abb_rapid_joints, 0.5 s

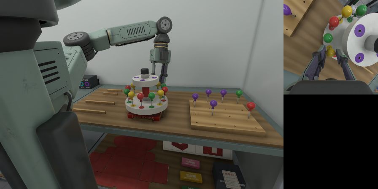R joints -16 114 85 83 55 107 -100, 647 -240 136, -23 10 -97, -46 87 20, 31. Torso joints 606. Base. Camera 6 -255 335, 92 14 -38, 12 -99 -6
MoveAbsJ [-16.4,114.4,85.3,83.4,54.9,106.7,-100.4], vmax, fine, tool0;
g_MoveTo 31.2;
Set_torso [606.1];
Set_base [0.0,0.0,0.0];

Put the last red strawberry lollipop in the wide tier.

MoveAbsJ [-7.7,116.7,87.3,75.0,51.9,107.4,-109.5], vmax, fine, tool0;
g_MoveTo 38.3;
